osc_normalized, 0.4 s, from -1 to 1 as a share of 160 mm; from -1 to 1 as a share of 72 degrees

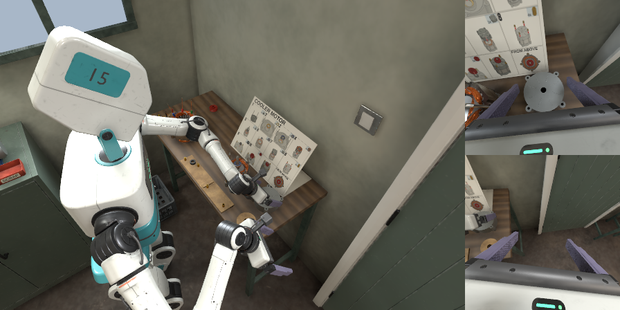R 490 -297 1021, 61 3 -79, 4 -100 0, 128. L 600 27 850, 61 22 -76, 34 -94 0, 128. Camera 243 -632 1891, 19 65 -73, 96 -28 0

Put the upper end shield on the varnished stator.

[0.000, 0.000, 0.000, 0.000, 0.000, 0.000, -1.00, 0.000, 0.000, -0.188, 0.000, 0.000, 0.000, -1.00]
